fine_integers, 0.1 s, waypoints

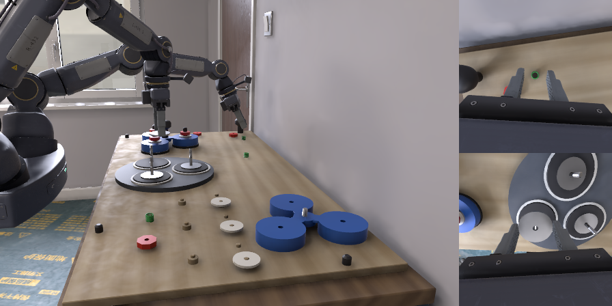R 454 23 129, 0 0 -100, 14 -99 0, 56. L 771 324 77, 42 -10 -90, -23 -97 0, 37. Base. Camera 448 -1061 358, 18 95 -27, 98 -19 0
45430,2252,12949,-31327,-2170,1,5637,77063,32433,7677,29883,-3464,6848,3697,0,0,0

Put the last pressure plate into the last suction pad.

43688,1958,11599,-31342,-1913,10,4638,77027,32418,7640,29890,-3467,6845,3697,-33,-4,-2
